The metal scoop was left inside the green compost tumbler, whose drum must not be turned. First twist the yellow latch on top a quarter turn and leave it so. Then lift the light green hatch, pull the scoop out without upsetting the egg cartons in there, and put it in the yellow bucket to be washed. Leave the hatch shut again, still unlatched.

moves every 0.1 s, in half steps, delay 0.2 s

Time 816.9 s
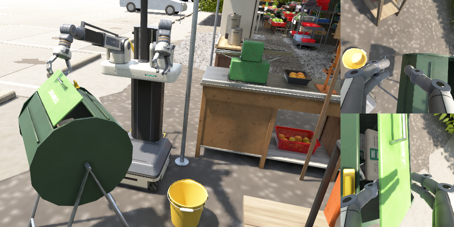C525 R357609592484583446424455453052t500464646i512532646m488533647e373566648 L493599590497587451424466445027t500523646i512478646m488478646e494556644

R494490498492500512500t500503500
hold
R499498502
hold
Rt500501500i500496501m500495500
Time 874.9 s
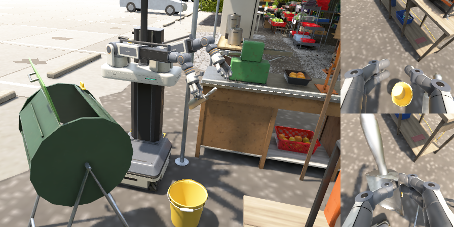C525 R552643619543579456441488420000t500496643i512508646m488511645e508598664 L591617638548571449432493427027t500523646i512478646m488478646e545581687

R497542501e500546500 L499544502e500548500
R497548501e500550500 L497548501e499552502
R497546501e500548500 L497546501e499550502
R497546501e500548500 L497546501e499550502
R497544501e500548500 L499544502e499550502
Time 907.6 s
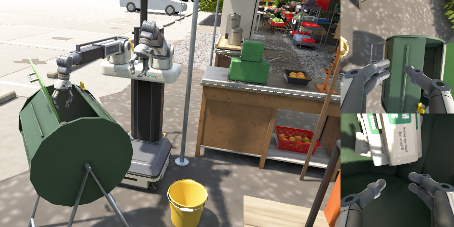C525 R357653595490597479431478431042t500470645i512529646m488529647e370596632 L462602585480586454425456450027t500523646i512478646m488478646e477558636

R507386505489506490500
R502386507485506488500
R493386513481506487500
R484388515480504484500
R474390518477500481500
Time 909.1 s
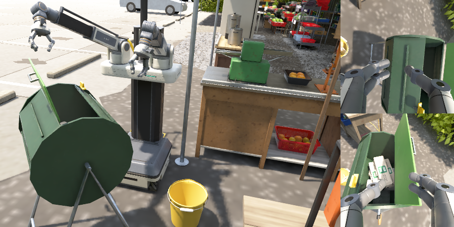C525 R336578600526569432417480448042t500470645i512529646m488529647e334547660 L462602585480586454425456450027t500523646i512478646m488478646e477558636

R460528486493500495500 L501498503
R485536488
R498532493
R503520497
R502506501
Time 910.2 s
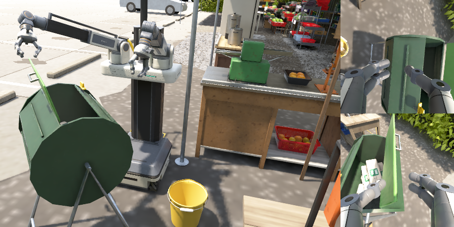C525 R323588595530562428416482449039t500472645i512528646m488528647e320560657 L462602585480586454425456450027t500523646i512478646m488478646e477558636

R511528498502500494500t500503500i500498500m500497500
R510522497501500496500t500504500i500495500m500495500
R506512500
Rt500501500i500499500m500499500
Rt500506498i500495498m500495498
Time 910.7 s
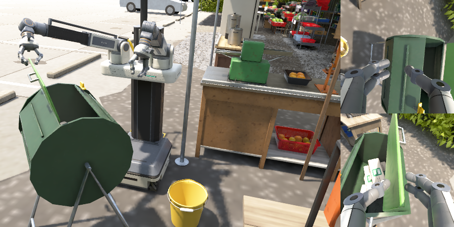C525 R325596593533562429415487449025t500479645i512522646m488520647e320565655 L462602585480586454425456450027t500523646i512478646m488478646e477558636

Rt500502499i500498499m500498499
R503496503t500502500i500497500m500497500 L497498501500502500500
R514492509502500507500t500501501i500498501m500498501 L481498500501502503500
R528490516502502518500i500497501 L461500497500504506500
R546490527503504529500t500501500i500499500m500499500 L444500495501504509500
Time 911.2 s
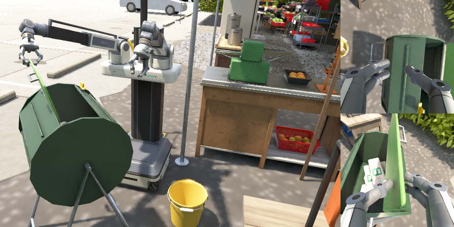C525 R326597593533563429415487449017t500483644i512517646m488516646e322565655 L461602585479587454425456451027t500523646i512478646m488478646e477558636

R556494533502504535500t500505498i500495498m500496498 L436502494501506509500
R561498537502506537500t500510496i500492497m500493497 L428504493502506511500
R562504535502508537500t500509496i500492497 L420506493502508511500
R562510535503510539500t500508497i500492497m500494498 L413506493502508513500
R562514535503510539500t500502500i500496499m500497500 L410506496502508513500
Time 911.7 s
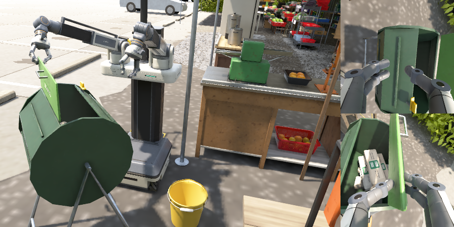C525 R338596600512570430419465452006t500489643i512514645m488511645e346562664 L445603583470585457426451453027t500523646i512478646m488478646e467560632

R560520534502510537500t500503500 L410506497504508514500
R558526533502512537500 L411506498504508514500
R555534530500514536500t500503499i500499500 L416506498502508513500
R553538530500514536500t500502500i500500501m500498500 L419508501502508513500
R550544526500516536500t500501500i500501501m500499500 L423508500502506513500
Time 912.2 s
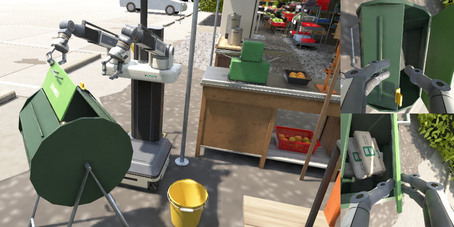C525 R350601607484571431429443458005t500489644i512512645m488511646e369567671 L424606582459583461429445457027t500523646i512478646m488478646e456562628

R544546524498516535500t500499500i500502501 L425508501502506511500
R541548521496516535500i500499500 L432508499500506511500
R536550519497516533500 L435508498501506509500
R529546515496516528500i500499500m500499500 L443510494502504507500
R521540512498514525500t500501500 L446510489
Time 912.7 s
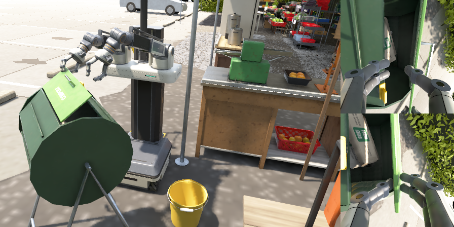C525 R362614614452558435447421468008t500487645i512512646m488511646e397586678 L402609581448578466433438460027t500523646i512478646m488478646e442567624

R516532510498512518500i500501500 L454512486499502504500
R510524508497508514500t500500501i500501501m500500499 L460514481
R507512505497504508500m500501500 L468518482
R503502503 L474518484
Rt500498500i500502500m500503501 L479518488
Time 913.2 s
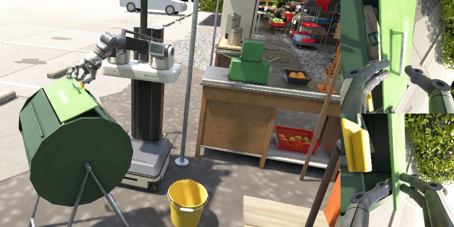C525 R366623616436547439459412475008t500486645i512512646m488511646e406596678 L390612578445577467434436461027t500523646i512478646m488478646e434570620

L482518491
L485516495
Rt500500499m500501500 L489512496
L494506498
hold
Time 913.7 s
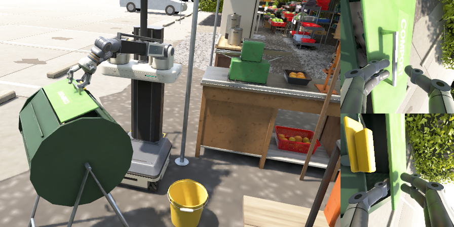C525 R366624616436546439460412476014t500483646i512514646m488514647e406597678 L384618574445577467434436461027t500523646i512478646m488478646e429575617

hold
Rt500502499
Rt500498499i500504500m500504500 Lt500495500i500504500m500504500
hold
Rt500497500 Lt500495500i500504500m500504500
Rm500502500 Lt500495500i500504500m500504500
Lt500495500i500504500m500504500
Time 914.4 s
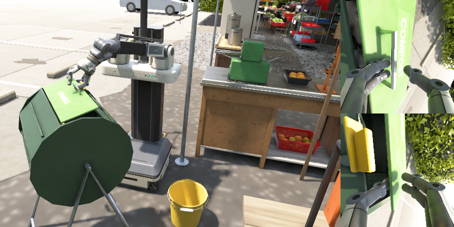C525 R366624616436546439460412476019t500481645i512517646m488517647e406597678 L383619574445577467434436461022t500519646i512480646m488480646e428576616

Lt500495500i500504500m500504500
Lt500495500i500502500m500505500
Rt500501500 Lt500498499i500502499m500502499
Lt500494497i500505498m500505498
Lt500491495i500508497m500508497
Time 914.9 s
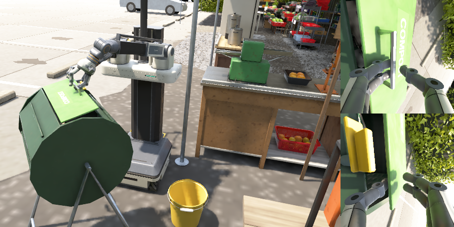C525 R366624616436546439460412476022t500479645i512518647m488518647e406597678 L383619574445577467434436461010t500512646i512484647m488485647e428576616

Lt500491496i500509497m500508497
Lt500492497i500509497m500508497
R504496506
R520490516504502495500 Lm500507498
R536480525508502490500 Li500507498
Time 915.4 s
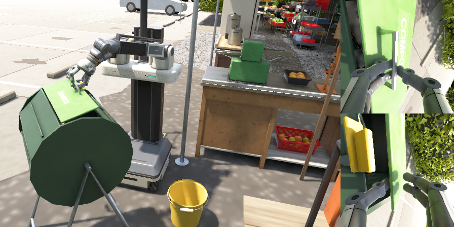C525 R366624616436546439460412476021t500480645i512518647m488518647e406597678 L383619574445577467434436461000t500505642i512489645m488489645e428576616

R541466527509502486500 Lt500494497m500507498
R537454526510500484500 L503496503
R526448518510500484500 L508508507499500504500t500493497i500507498
R515448512508500488500 L514520509497500508500
R508454507505500491500 L515530512495500509500
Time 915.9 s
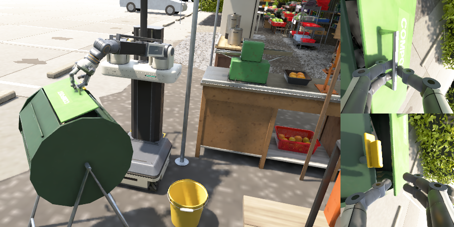C525 R375617622441557443451418470021t500480645i512518647m488518647e410589681 L383619574445577467434436461000t500505643i512490645m488490645e428576616

R506462506505500493500 L515532512495500509500
R502476505 L514530509495500507500i500505498
L510522508496500505500t500495498i500504499m500504499
Li500503499m500503499
R501496503 L505500504t500496499
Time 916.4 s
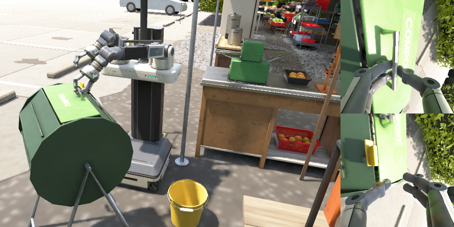C525 R376608623444563446446423466021t500480645i512518647m488518647e410578680 L386627575440571464438430464000t500504643i512491645m488491645e433585620

Lt500497499i500501500m500502500
Lt500498499m500501500
Rt500496500i500504500m500505500 Lt500499500i500500499m500500501
R501494503t500487500i500513500m500513500 Lt500499500i500501500m500500499
R503490503t500483500i500517500m500517500 Lt500500499i500499500
R502488505 Lt500502499i500498500m500498499
R502488505 L503496503t500503500i500497500m500496500
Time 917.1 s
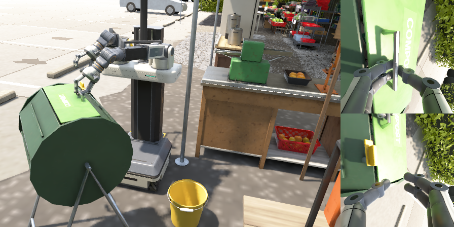C525 R376608623444563446446423467029t500476645i512522647m488523647e410577680 L386628576439571464439429464000t500506644i512491646m488491646e434587620

R502488505 Lt500504500i500495500m500495500
R505488504 L503494503t500516501i500487501m500487501
R505488504 Lt500523501i500482501m500482501
R502488505 L504494506t500519501m500485501
R502488505 L513484511
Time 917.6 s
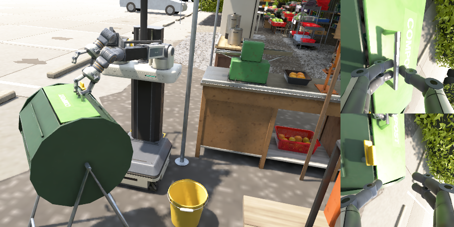C525 R377606624444563446446423467056t500463645i512536647m488536647e410576680 L387628576439571464439429464010t500512644i512485646m488485645e435587621

R502488505 L524474517
R503488503 L536462524
R503488503 L545454529
R503488503 L550448533
R504488506 L550450533
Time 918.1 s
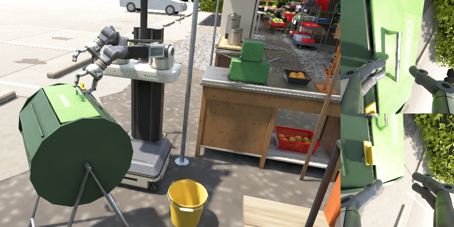C525 R378603624444563446446423467056t500463645i512536647m488536647e411573681 L392622579439571464439429464044t500531645i512471647m488471646e441581625

R504488506 L545452529
R502488505 L542458526
R503488503 L536464524
R503488503 L529468521
L517480512
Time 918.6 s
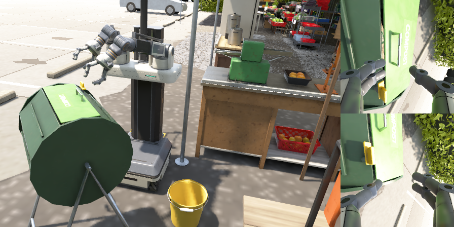C525 R378601625444563446446423467056t500463645i512536647m488536647e411572681 L403612586439571464439429464044t500531645i512470647m488471646e449574631

L507490505
R499498502
hold
hold
hold
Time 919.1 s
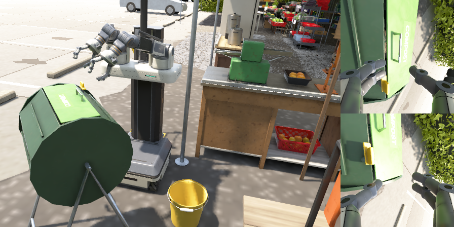C525 R379600625444563446446423467056t500463645i512536647m488536647e412571681 L407608588439571464439429464044t500531645i512470647m488471646e453571633

hold
hold
hold
hold
hold
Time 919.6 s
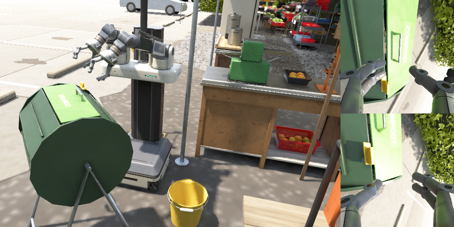C525 R379600625444563446446423467056t500463645i512536647m488536647e412571681 L407608588439571464439429464044t500531645i512470647m488471646e452571633

done
